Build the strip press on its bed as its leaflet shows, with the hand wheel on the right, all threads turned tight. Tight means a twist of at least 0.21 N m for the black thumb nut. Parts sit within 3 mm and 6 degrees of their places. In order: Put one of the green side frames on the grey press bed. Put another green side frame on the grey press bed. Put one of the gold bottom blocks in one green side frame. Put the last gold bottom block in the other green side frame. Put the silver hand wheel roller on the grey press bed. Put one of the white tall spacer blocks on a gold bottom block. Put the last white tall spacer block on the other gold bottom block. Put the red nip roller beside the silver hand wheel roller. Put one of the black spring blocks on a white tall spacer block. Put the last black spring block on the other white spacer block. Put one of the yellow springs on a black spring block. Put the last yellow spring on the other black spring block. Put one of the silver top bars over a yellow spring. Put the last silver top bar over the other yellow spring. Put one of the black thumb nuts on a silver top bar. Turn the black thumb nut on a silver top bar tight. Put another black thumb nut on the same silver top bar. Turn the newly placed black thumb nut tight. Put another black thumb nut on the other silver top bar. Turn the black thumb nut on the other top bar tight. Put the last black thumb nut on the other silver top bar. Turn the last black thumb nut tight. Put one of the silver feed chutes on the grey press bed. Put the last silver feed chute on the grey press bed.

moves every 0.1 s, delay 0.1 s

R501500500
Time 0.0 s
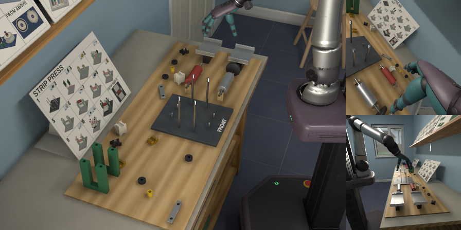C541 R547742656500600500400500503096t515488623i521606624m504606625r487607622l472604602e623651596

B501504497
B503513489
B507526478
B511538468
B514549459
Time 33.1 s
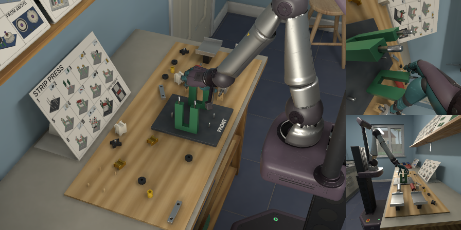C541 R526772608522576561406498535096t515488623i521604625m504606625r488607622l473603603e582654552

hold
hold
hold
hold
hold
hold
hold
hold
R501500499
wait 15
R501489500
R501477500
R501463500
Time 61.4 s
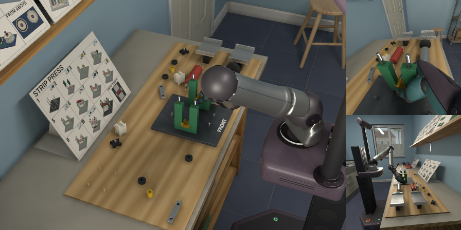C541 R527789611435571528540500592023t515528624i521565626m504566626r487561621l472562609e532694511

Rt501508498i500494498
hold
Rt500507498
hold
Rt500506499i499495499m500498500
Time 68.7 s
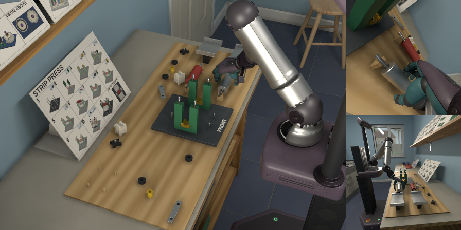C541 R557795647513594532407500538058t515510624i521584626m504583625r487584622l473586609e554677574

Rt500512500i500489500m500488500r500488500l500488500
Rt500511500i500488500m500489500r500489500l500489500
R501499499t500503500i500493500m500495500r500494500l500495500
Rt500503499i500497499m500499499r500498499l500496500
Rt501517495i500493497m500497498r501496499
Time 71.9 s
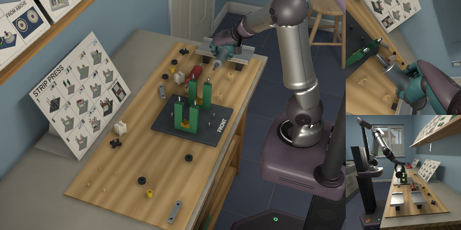C541 R546753632513594533407500538030t516524624i521568625m504570625r487571621l473565609e585652537

R473491463501499500500
R477494468
R478495469501499500500e511499486
R478495469e499502478
R477494468e487505468
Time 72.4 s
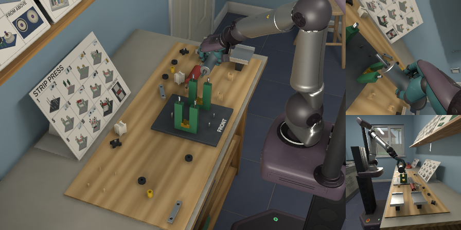C541 R536750618513593534407500537030t516524624i521568625m504570625r487571621l473565609e593651531

R476495467e479509459
R473498463501500500500t498520494i499490497r500498500e477512457
R473505463e479513462
R479516470
R487525481
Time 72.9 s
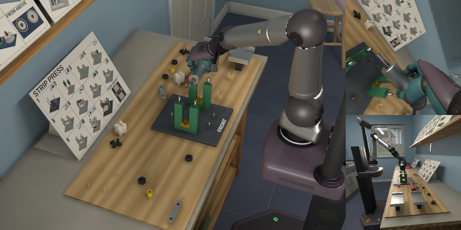C541 R525750603514592535407500537030t516524624i521568625m504570625r487571622l473565609e586654515

R495532492500500500500t499521494i500489497m500492497r501497499
R499533498
R501530500
R501523500
R501513500
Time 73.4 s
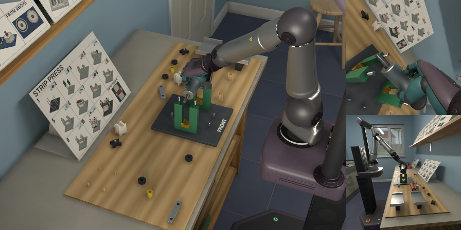C541 R521763599514592536407500537030t516524624i521567625m504570625r488571621l473565609e581654522

hold
hold
hold
hold
hold
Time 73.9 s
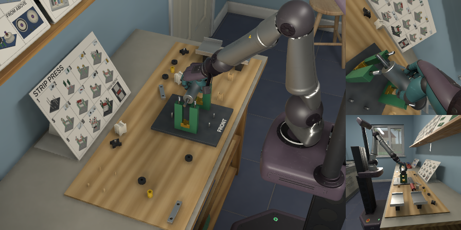C541 R521767598514592536407500537030t516524624i521567625m504570625r488571621l473565609e581653528

hold
R502499501
R502500501
hold
R502499501
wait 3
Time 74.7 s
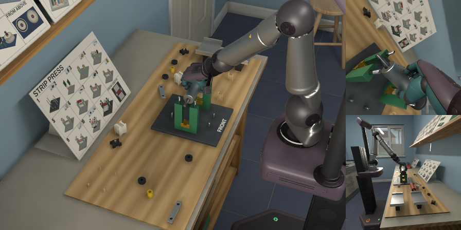C541 R522767599514592536407500537030t516524624i521567625m504570625r488571621l473565609e582653529

R502505501499499500500
R502511501498499501500
R502517502
R502519501
R501521500
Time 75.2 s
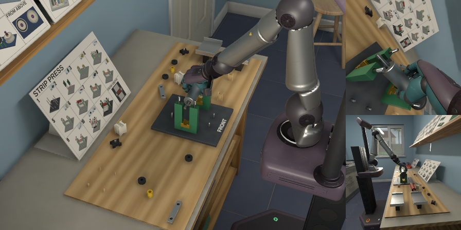C541 R522771599513593534407500536030t516524624i521567625m504570625r488571621l473565609e583653536

R501522499
R501523499
R501523499499500500500
R501523499
R501522500
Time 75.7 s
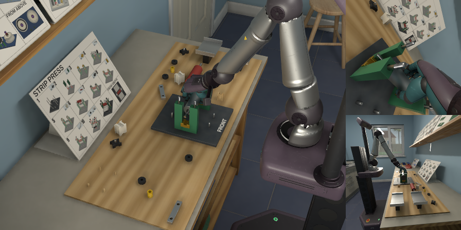C541 R522783599513593534407500536030t516524624i521567625m504570625r488571621l473565609e577656550

R501519500
R501515500e491509521
R501511499e494507517
R501509500e494506513
R501506500e495505507
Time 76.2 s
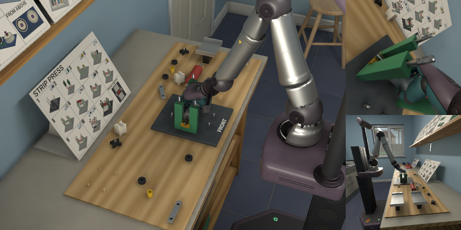C541 R522790599513593533407500536030t516524624i521567625m504570625r488571621l473565609e573659558

Re497503503
Rt499522494m501491497r500498500
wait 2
R501500499t499516496i499493498m500494498
Rt500504499i500498499m500498499r500499500
Rt500499500i500501500m500501500r500501500l500501500
Rt500497500i500503500m500503500r500504500l500504500
Rt500495500i500506500m500505500r500506500l500507500
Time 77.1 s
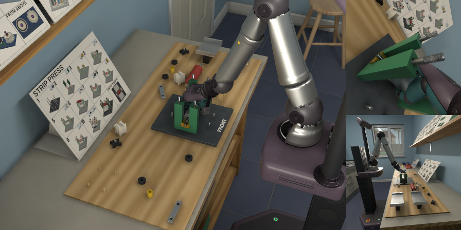C541 R522791599513593534407500536033t515522624i521569625m504571625r488572622l473566609e571660560

Rt500489500i500513500m500511500r500509500l500515500
Rt500492500i500510500m500507500r500506500l500514500
Rl500509500
Ri500501500
hold
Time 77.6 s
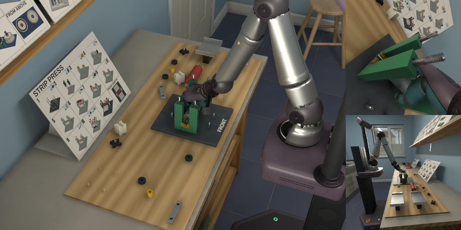C541 R522791599513593533407500536053t515513624i521580625m504580625r488581622l473583609e571660560

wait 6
R501488500
R501476500
R501462500
R502458500
R501463500
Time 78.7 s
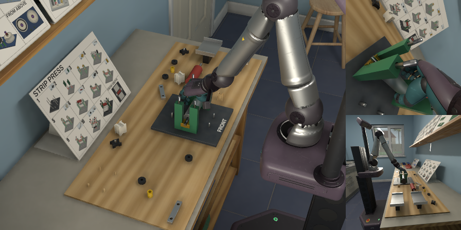C541 R522781599513593534407500536053t515513624i521580625m504580625r488581622l473583609e579655551

R500473500
R500481500
R500484500
R502486500
R502486500e500500474
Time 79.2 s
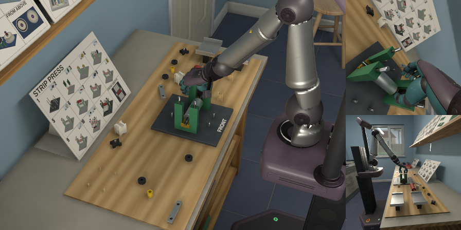C541 R522772599513593533407500536053t515513624i521580625m504580625r488581622l473583609e584653542

R502487500t500506500i500495500m500495500r500495500l500496500
R500489500499500499500e484505460
R499488500i500495500e478509452
R497484500500500501500t500504500i500498500m499500500l500498500e479511451
R496481500t500511499i500495500m500498500e488509460
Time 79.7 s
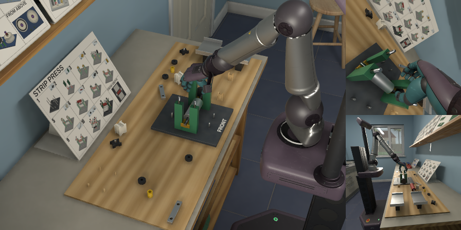C541 R522767599514594532407502536042t515518624i521575625m504576625r488576622l473579609e580654529

R497482500t500503500i500499500m500499500e495506472
R499486500t500497500i500501500e497505481
R499488500500501500500e498504484
R499488500e499504485
R498487500e498505485
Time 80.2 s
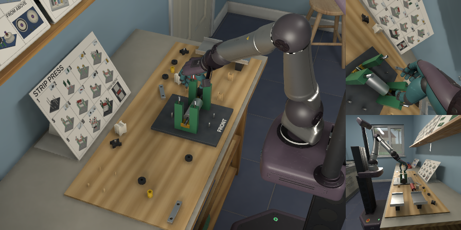C541 R520760598513594533407500536041t515519624i521575625m504575625r488576622l473578609e577657515

R498487500499501500500e497506484
R486484496498503501500e481516471
R468480491495506502500e466528461
R451485486494508503500
R442498483492509504500
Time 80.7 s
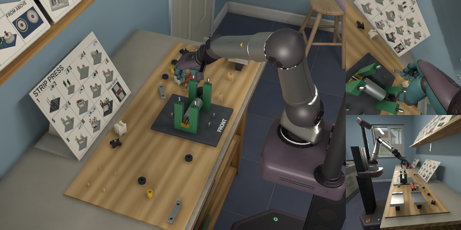C541 R513754596513595529409500540041t515519624i521575625m504575625r488576622l473578609e572662506

R441513483492509504500
R441521484492510505500
R441524483492510505500
R441524483492510506500e463537495
R442524483492509506500
